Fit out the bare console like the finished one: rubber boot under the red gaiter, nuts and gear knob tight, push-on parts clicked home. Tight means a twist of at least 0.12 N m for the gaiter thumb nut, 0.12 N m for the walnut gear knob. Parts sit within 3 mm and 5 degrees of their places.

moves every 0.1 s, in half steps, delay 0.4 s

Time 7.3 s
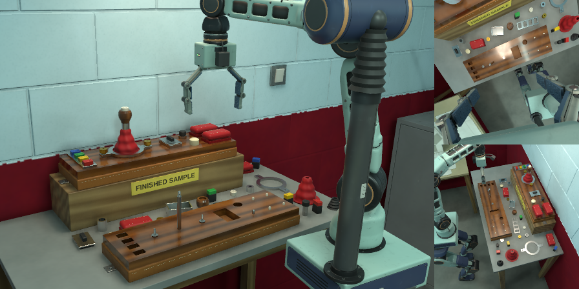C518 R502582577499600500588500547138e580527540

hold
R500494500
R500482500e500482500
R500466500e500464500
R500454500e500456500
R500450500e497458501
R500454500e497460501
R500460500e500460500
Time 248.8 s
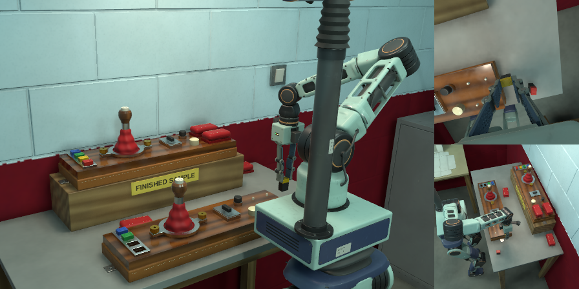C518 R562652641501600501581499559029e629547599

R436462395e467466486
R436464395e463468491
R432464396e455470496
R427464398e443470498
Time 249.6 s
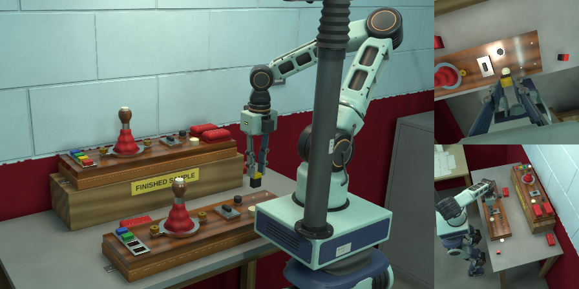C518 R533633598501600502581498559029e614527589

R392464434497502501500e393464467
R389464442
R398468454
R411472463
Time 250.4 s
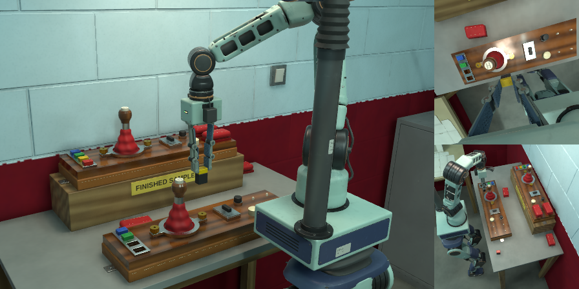C518 R492618569502600501581498558029e573512579

R414508462e409538539
R407528451e393550535
R412558448
R428586452499500502500
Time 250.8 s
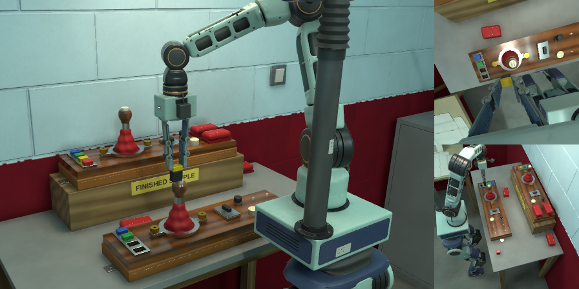C518 R475614562501600501581499558029e557513577

R451604465
R470610476e437548509
R486600486
R494586493
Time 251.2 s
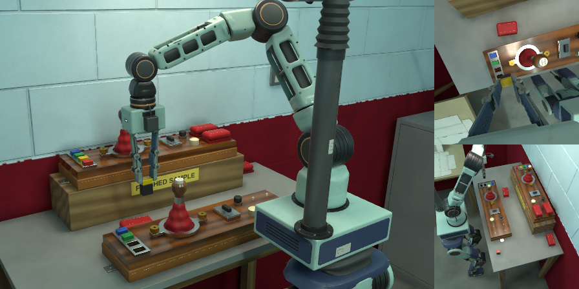C518 R456623552502600501581498558029e535523583

R499560497
R501534498
R502516501
hold
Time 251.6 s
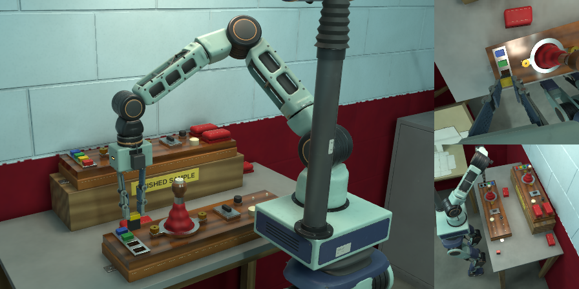C518 R450645548501600501581498558029e519534584

R500500500
hold
hold
R500500500
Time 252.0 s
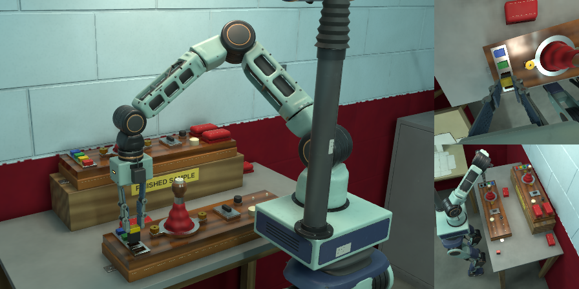C518 R450652548500600501581499558029e515538584

R499504502
R496508505501500503500
R497512503
R500514500
R500512500
hold
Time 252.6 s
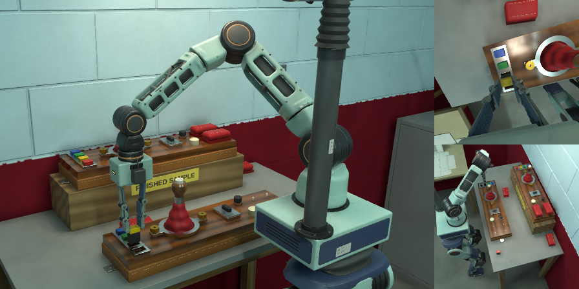C518 R450653548500600501581499558029e515538584

hold
hold
R500516500
R500534500e485520507
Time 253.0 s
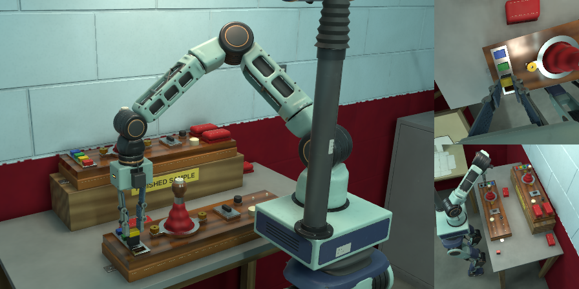C518 R450655548499600501581500558029e514538584

R500538500
R500534500
R500528500
R500524500
hold
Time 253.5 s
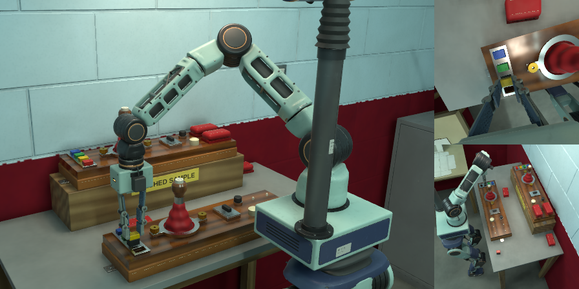C518 R450659548499600501581500558029e513541585

hold
hold
R502510501
R501500503500500500510
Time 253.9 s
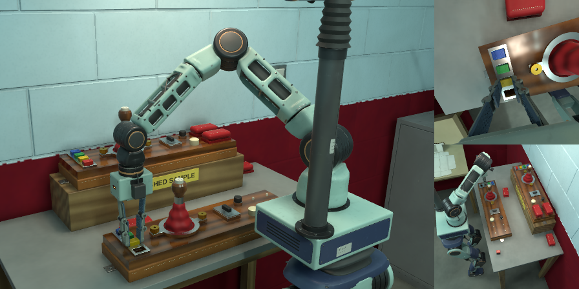C518 R449663548499600501581500558029e510543585

R502496501500500500509
R500496500
hold
R497496501
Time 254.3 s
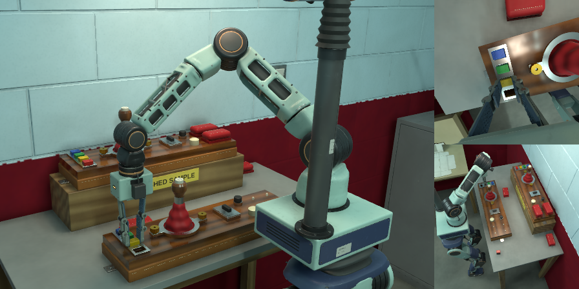C518 R449663548499600501581500558029e511542585

R499480504500498500500
R499466515500492500500
R495470543500472500500
R490484573498450499515e524516556
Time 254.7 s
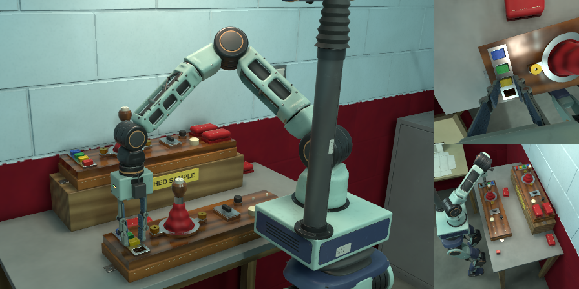C518 R450662548499600501581500558038e511542585

R489498592498428499500e523532570
R490508596500414500528e522540572
R491514595500406500500e519544569
R489518594500404500514e518548562
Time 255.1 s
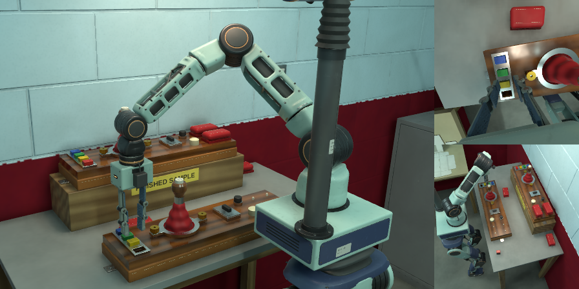C518 R449656555499600501572500570038e514540587

R488524596502406501500e517552558
R488528596502414501500e515554552
R490536584502434501500e511550540
R493540564502454501500
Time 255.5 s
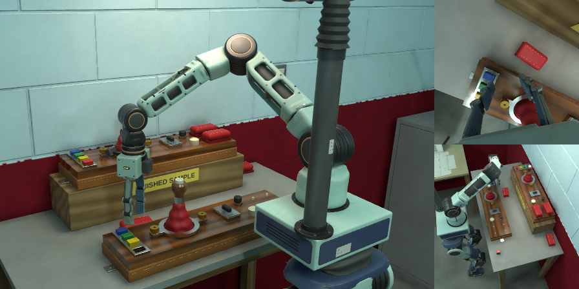C518 R447658575500600500515500599068e519548603

R496534535502476501500
R498524512
R499514502
R500504500500500500500
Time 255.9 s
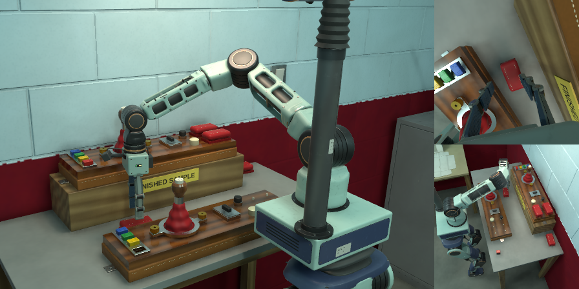C518 R445665595500600500459500591070e523560614

hold
hold
hold
R499520502
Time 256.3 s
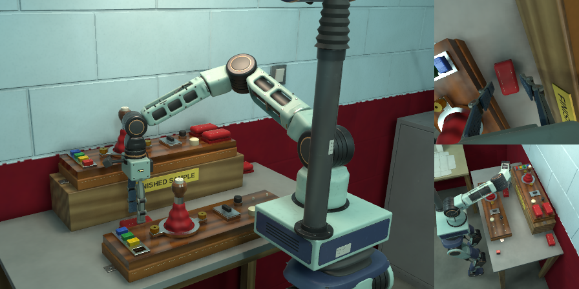C518 R444670598500600500453499588070e522564616

R499540504
R497540501501498498500
R498528499
R500516500
hold
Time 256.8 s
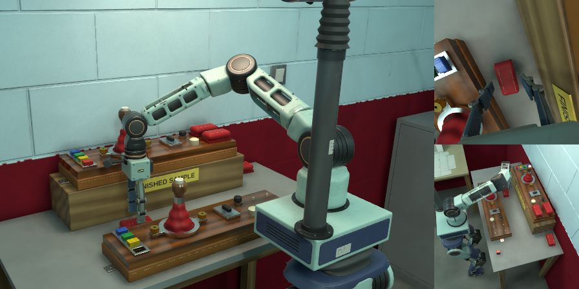C518 R444671598500600500453500588070e522565616

hold
R500498500500500500474
hold
hold
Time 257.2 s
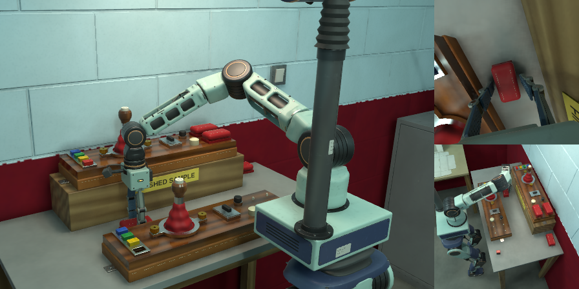C518 R444678598501600501452500588070e520569616

hold
hold
hold
hold
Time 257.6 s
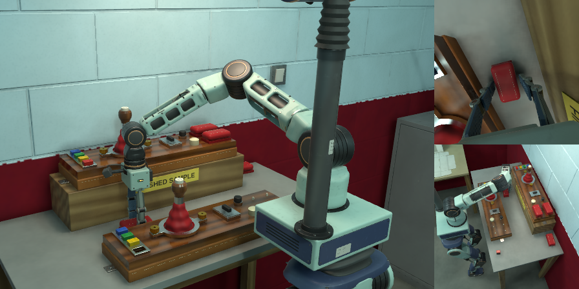C518 R444678598501600501452500588062e520568616

hold
R500500500500500500490
hold
hold
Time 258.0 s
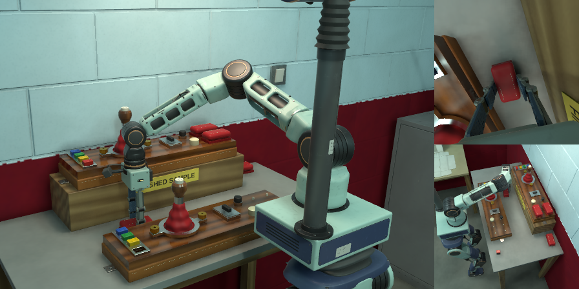C518 R444678598501600501452500588052e520568616

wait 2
R506486502
R515474506e523480508
R541466517e544470519
R565466531500498500500e565462526
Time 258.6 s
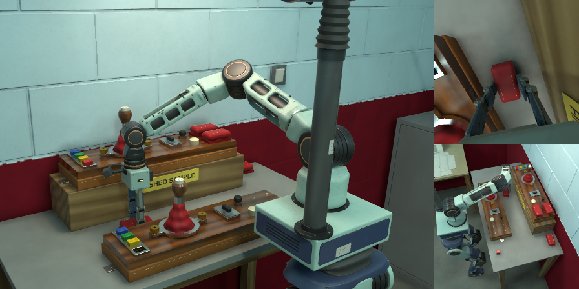C518 R444678598501600501452500588052e520568616

R583464546e583456529
R594464556500496500500e595456526
R600466565e601458522
R598468564499496497500e599462515
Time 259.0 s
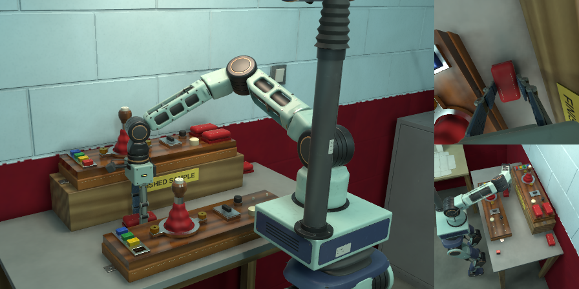C518 R448673600500600501452499588052e524564618

R601470561499494497500e601466510
R603470555501494498500e602466501
R609468547501496498500e603466491
R612468537501496498500e605464481
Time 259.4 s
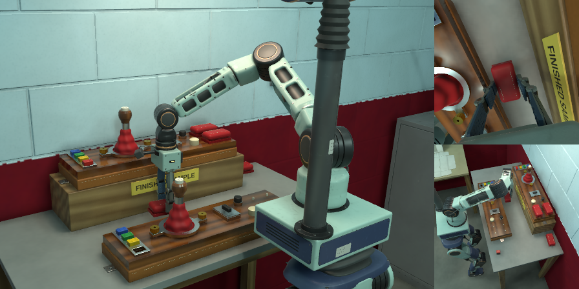C518 R468665611499600501450499587052e545554623

R616470526501494498500e607464471
R615472517499494497500
R617476513499496497500
R619480514501496498500e602478448
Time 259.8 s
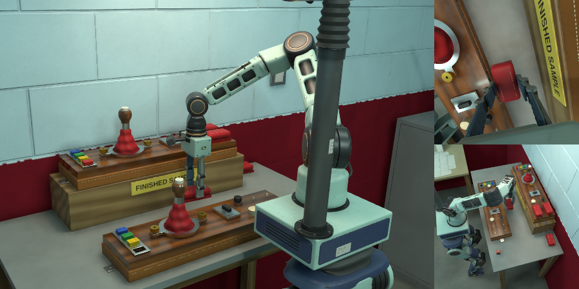C518 R491659623500600501447499585052e568547624

R614490514
R604500517498498499500
R579518518498498499500
R552532515
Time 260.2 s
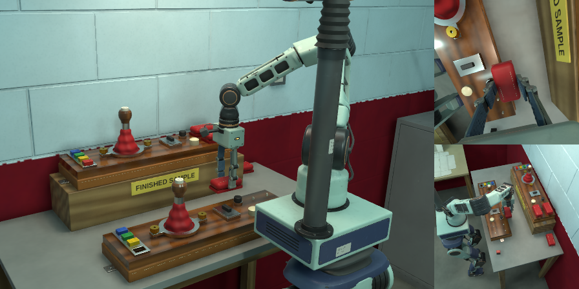C518 R517653627500600501444499583052e592539615

R524532509
R508522503
R500510500
hold
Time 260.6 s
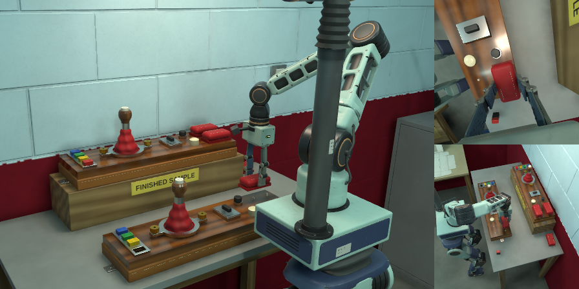C518 R539653631499600500442499581052e610538606

hold
hold
hold
R501506498
